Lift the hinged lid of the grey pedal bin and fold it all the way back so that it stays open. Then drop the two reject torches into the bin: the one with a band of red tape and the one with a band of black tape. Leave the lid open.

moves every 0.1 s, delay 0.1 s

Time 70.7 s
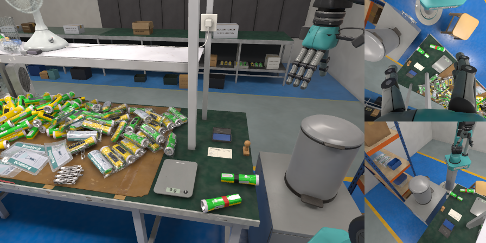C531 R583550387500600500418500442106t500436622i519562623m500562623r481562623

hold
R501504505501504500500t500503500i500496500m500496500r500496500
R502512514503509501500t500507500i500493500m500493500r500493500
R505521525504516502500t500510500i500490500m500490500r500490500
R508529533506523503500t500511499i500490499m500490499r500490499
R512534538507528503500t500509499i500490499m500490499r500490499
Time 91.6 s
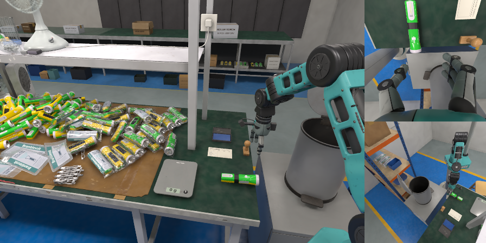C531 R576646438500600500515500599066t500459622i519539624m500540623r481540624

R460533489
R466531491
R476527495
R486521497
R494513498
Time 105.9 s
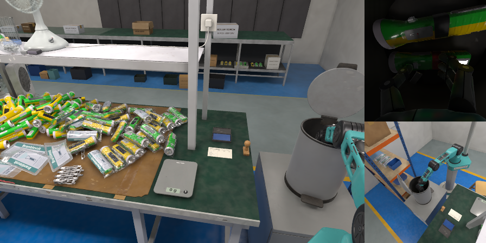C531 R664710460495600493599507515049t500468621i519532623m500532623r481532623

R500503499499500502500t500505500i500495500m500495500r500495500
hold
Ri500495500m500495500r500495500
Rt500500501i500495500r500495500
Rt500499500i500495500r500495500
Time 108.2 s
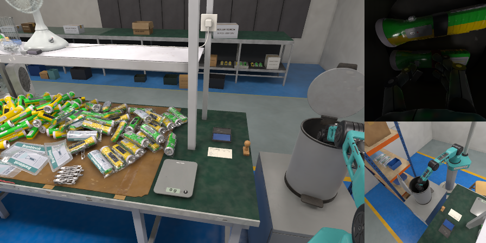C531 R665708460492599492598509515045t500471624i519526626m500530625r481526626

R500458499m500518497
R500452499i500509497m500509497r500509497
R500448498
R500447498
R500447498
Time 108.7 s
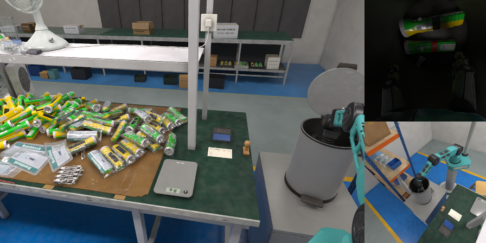C531 R665686459492599492598509515106t500437622i519562624m500561624r481562624

R500448497
R500448497
R500448496
R499448496
R499447495
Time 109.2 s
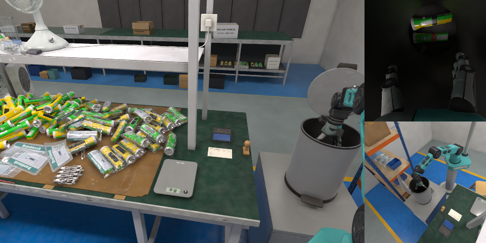C531 R665658457492599492598509515106t500436622i519563623m500562623r481563623

R498448494
R498448492
R497449491
R496449489
R494451485
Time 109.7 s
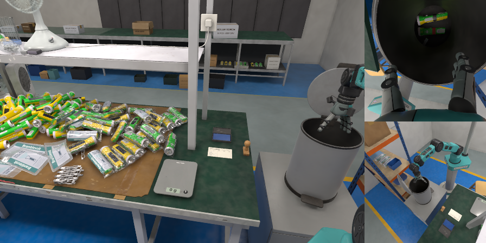C531 R664634454493599492598509515106t500436622i519563623m500562623r481563623

R492452481
R490456476
R488461472
R488472471
R490482476
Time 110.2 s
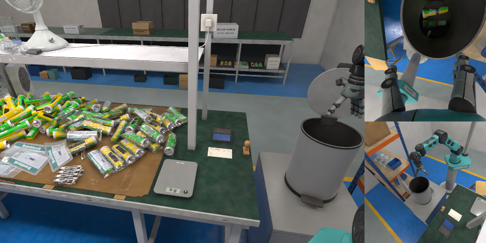C531 R659607443493599492599508515106t500436622i519563623m500562623r481563623

R494492486
hold
hold
R500500500
hold
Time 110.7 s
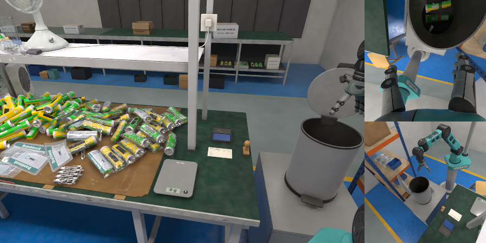C531 R657603436493599492598509515106t500436622i519563623m500562623r481563623

hold
hold
hold
hold
hold
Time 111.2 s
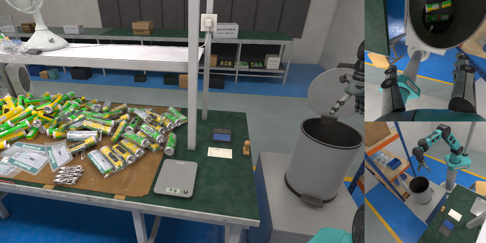C531 R657603436493599492598509515106t500436622i519563623m500562623r481563623

done
